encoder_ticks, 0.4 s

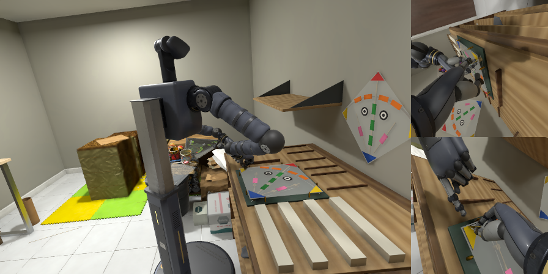R joints 3 61 -65 130 -26 -67 99, 342 -224 894, 21 6 -98, 97 -15 20, 0, tips 16 42 124, 16 55 126, 7 44 72, -10 40 65, -21 40 58. L joints 50 20 -88 87 99 -28 -140, 445 -143 936, 55 -71 -45, 84 49 24, 0, tips 33 -78 95, 27 -143 97, 5 -41 64, -10 -37 61, -22 -37 55. Torso joints 842. Base. Camera -640 -823 1427, 71 65 -27, 65 -76 -11
2079,2740,1308,3524,1747,1291,3169,0,16,42,124,16,55,126,7,44,72,-10,40,65,-21,40,58,2619,2272,1052,3041,3178,1725,454,0,33,-78,95,27,-143,97,5,-41,64,-10,-37,61,-22,-37,55,842,0,0,2048

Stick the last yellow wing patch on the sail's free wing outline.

2078,2739,1307,3520,1746,1293,3170,0,16,43,124,17,53,125,7,44,73,-10,40,65,-21,40,58,2610,2233,1033,3011,3162,1749,464,0,33,-78,95,27,-144,96,5,-41,64,-10,-37,61,-22,-37,55,842,0,0,2048
